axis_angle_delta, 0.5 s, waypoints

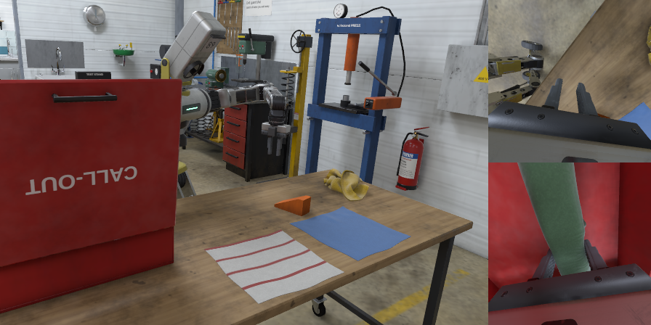R 89 -685 88, 0 -1 -100, -45 -89 1, 51. L 366 244 144, 0 0 -100, 100 0 0, 28. Base. Camera 999 -1259 573, -44 85 -28, 88 47 5

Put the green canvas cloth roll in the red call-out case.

right position: 0.2 0.3 -1.9; gripper: 4.2
left position: 0.0 0.1 0.0
base: 0.0 0.0 0.0
